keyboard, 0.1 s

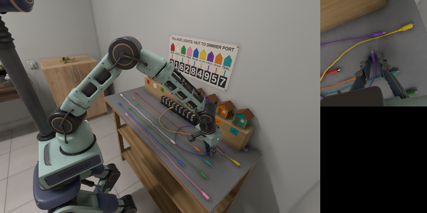R 263 574 508, 29 94 17, 53 0 -85, 21. Base. Camera 598, 1 53 85, 100 -2 0

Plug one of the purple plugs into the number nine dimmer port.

> x10
